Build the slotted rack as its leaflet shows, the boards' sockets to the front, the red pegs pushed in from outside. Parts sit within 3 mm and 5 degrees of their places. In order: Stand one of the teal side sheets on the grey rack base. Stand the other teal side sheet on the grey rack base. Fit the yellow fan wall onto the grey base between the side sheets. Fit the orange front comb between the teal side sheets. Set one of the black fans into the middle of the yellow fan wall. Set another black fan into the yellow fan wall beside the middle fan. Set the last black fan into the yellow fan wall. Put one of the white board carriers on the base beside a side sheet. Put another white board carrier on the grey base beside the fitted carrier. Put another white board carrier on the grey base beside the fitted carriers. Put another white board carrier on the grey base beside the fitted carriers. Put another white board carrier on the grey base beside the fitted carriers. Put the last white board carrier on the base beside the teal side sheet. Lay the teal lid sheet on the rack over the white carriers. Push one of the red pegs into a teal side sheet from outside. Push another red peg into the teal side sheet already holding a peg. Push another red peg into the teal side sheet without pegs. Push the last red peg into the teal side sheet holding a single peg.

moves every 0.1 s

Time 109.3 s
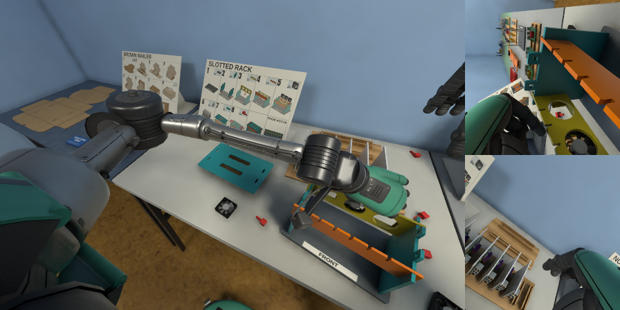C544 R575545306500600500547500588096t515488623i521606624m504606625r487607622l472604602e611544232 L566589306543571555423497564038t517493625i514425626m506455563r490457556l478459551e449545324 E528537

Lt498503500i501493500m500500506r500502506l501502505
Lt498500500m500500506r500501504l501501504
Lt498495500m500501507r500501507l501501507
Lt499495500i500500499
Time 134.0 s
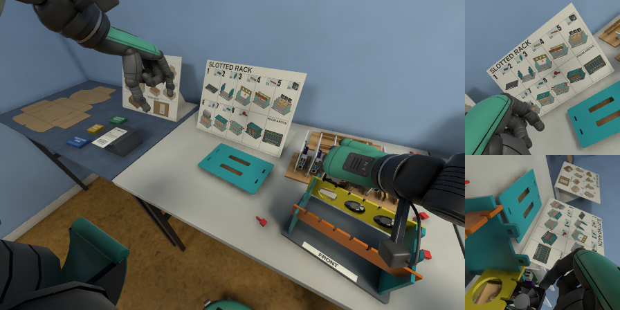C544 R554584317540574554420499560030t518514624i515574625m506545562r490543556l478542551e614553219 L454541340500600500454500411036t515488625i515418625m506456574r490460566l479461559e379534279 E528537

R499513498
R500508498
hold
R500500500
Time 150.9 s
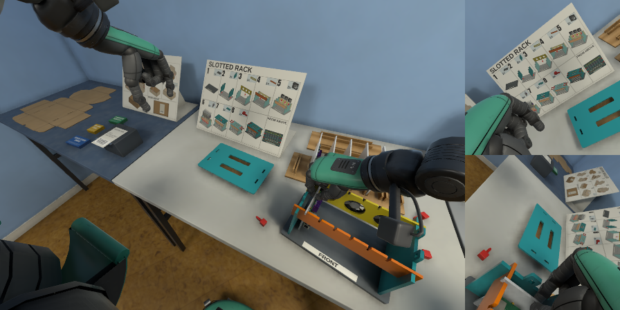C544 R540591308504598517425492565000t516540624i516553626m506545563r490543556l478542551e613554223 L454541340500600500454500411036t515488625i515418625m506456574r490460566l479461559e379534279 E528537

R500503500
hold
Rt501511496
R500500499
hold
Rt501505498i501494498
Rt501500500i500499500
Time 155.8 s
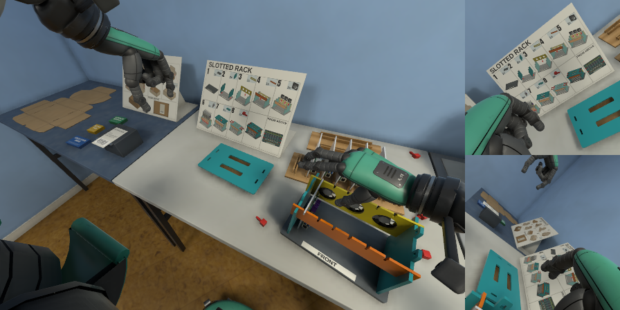C544 R540580308467581548439443555096t515489623i523603625m506603626r490541566l479539560e616555202 L454541340500600500454500411036t515488625i515418625m506456574r490460566l479461559e379534279 E528537

hold
R501500501500500499500t500507502i500498501m500498500
R504500510498498497500t500513501i500492500m500491500
R508499521496497493500t500515501i500489500m500488500
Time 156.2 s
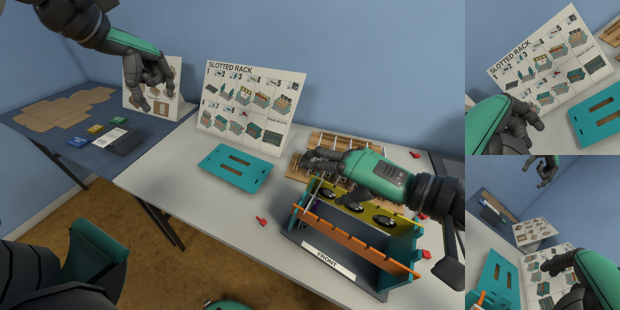C544 R541580309468582547437445555091t515495625i524599626m506602625r490541566l479539560e616555204 L454541340500600500454500411036t515488625i515418625m506456574r490460566l479461559e379534279 E528537

R513498537493495489500t500511500i500490499m500488500
R517497549491493485500t500510500i500490500m500488500
R520497558490492483500t500512500i500488500m500488500e484490567
R521497560490492481500t500512500i500488500m500488500e477482570
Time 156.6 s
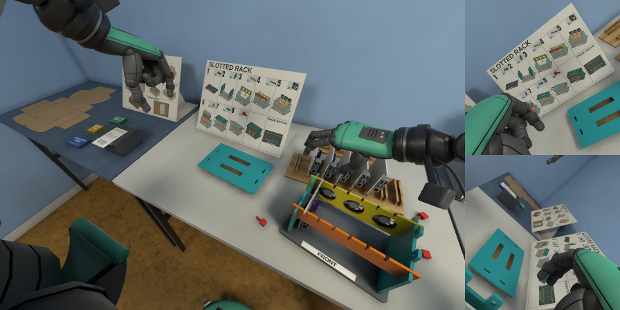C544 R548580327481592534423464553060t515510625i524584626m506586625r490541566l479539560e612554225 L454541340500600500454500411036t515488625i515418625m506456574r490460566l479461559e379534279 E528537

R520497558490492481500t500510500i500488500m500488500e470478568
R518498553491493483500t500509500i500488500m500488500e465477562
R515504543492494486500t500509500i500488500m500488500
R511511531495496489500t500510500i500488500m500488500
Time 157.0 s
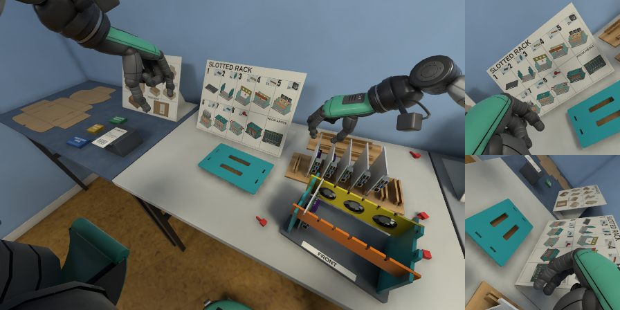C544 R556580348500598520413490547032t515522625i524569626m506570625r490541566l479539560e599546250 L454541340500600500454500411036t515488625i515418625m506456574r490460566l479461559e379534279 E528537

R507515517498498493500t500511500i500494500m500493500
R504514508t500505500i500495500m500494500
R502509502500500499500t500504500
Rt500503499i500496499m500497499l500500499
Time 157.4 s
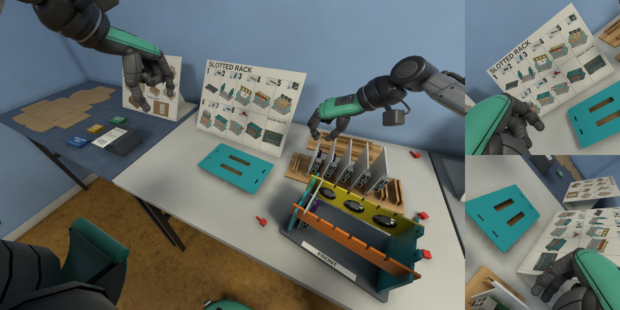C544 R558585353505598517411497546015t515531625i524561626m506561626r490541566l479539560e593545255 L454541340500600500454500411036t515488625i515418625m506456574r490460566l479461559e379534279 E528537

Rt500502500i500499500m500499500l500501500
Rt500501500
R500501500i500501500
R500507500500501501500
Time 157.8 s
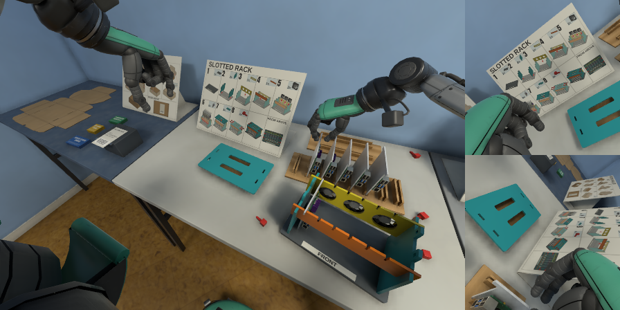C544 R558586353506598517411497546012t515533625i524560625m506560626r490541566l479540560e593546255 L454541340500600500454500411036t515488625i515418625m506456574r490460566l479461559e379534279 E528537

R499515501l500499500
R499517501
R499515500501500500500t500504500i500498500m500497500
R500509500t500506500i500496500m500495500
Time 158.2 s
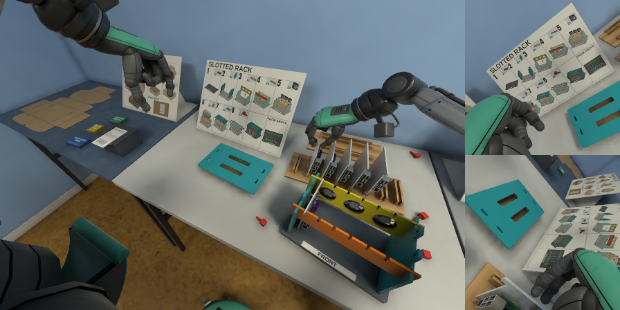C544 R558592353505598518412496546008t515535625i524559625m506559626r490541566l479539560e593549255 L454541340500600500454500411036t515488625i515418625m506456574r490460566l479461559e379534278 E528537

R501504500t500506500i500496500m500494500
R500501500t500506500i500495500m500494500
Rt500505499i500495500m500495499
Rt500501499i500495500m500500499
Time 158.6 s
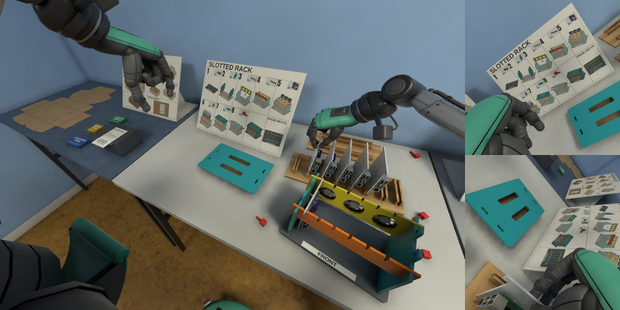C544 R558593354505598518412496546000t515539625i524554626m506554626r490541566l479539560e593549255 L454541340500600500454500411036t515488625i515418625m506456574r490460566l479461559e379534279 E528537

Rt501508497i499498499m500497498
Rt501515495i499497498m500494497r500500497l501501498
Rt502519493i498495497m499492496
Ri498493497r500500497l501500497
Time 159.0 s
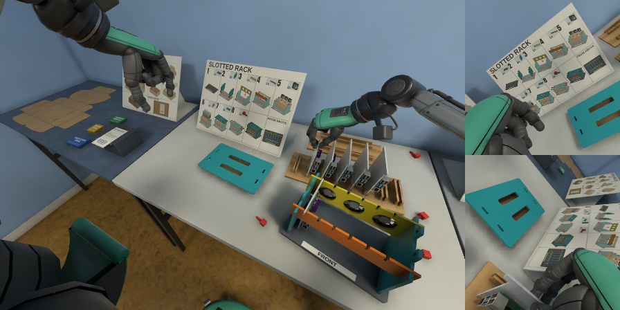C544 R558593353505598518411496546000t515541624i524554625m506554625r490541563l479540558e593549255 L454541340500600500454500411036t515488625i515418625m506456574r490460566l479461559e379534279 E528537

Rt502516494m499491496r500500497l500500497
R500498499
R500489499r500500497l500500498
R501477499499500500500r500500497l500501498
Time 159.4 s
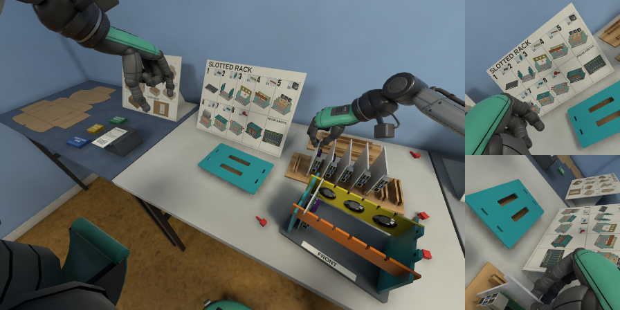C544 R558590353505598518411496546000t515541624i523554625m506554626r490540560l479539555e593549255 L454541340500600500454500411036t515488625i515418625m506456574r490460566l479461559e379534278 E528537

R500460499e502479502
R499447497r500501498l500501498
R497440488500502500500
R494442476500503500500
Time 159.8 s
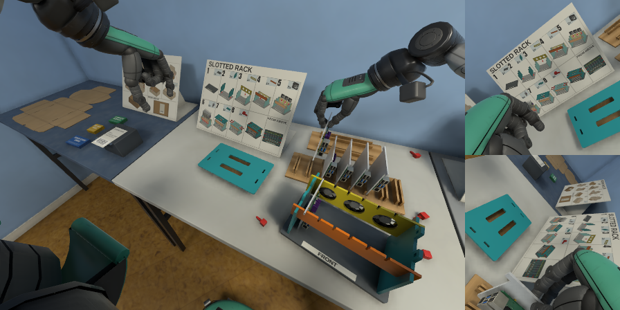C544 R557569350505598517412496548000t515541624i523554625m506553625r491541557l478541552e595540254 L454541340500600500454500411036t515488625i515418625m506456574r490460566l479461559e379534278 E528537

R491450462500504500500m500492496r499501499l500501498e524481476
R489461451500505500500e528485468
R487475443500506501500e529491462
R486488439500506501500t501516494r500501499e528496458
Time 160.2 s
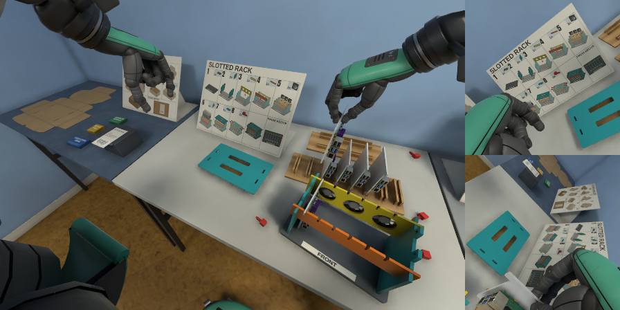C544 R553555330506598518416495554000t515541624i523554625m507553625r490542556l478542551e606534242 L454541340500600500454500411036t515488625i515418625m506456574r490460566l479461559e379534279 E528537

R486502441499506501500
R487513446499506501500
R489516455499505501500
R491516464499504501500
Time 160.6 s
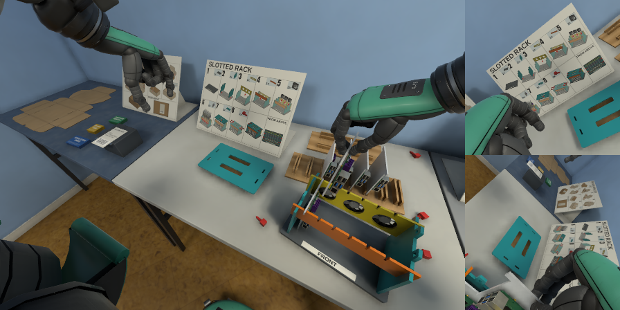C544 R548559309507598518421495561000t515541624i523554625m507553625r490543556l478542551e614535226 L454541340500600500454500411036t515488625i515418625m506456574r490460566l479461559e379534279 E528537

R493512474
R495508483499501500500
R497503492
R499501497
